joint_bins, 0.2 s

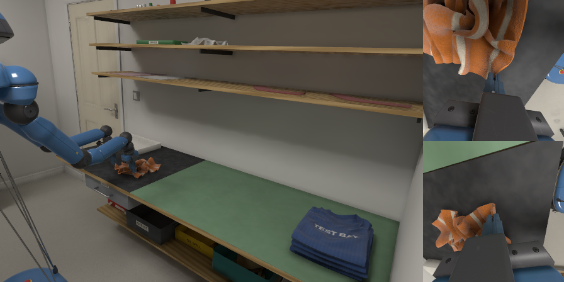R joints -12 34 67 -2 -90 102, 666 -101 59, 20 0 -98, -98 0 -20, 3. L joints -12 34 67 -2 -91 -73, 662 101 59, 18 0 -98, -98 -9 -18, 3. Torso joints 667. Base. Camera -310 -1417 758, 77 57 -30, 61 -79 4

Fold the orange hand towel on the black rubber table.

128 120 153 125 122 127 0 128 120 153 125 123 122 5 128 128 128 128
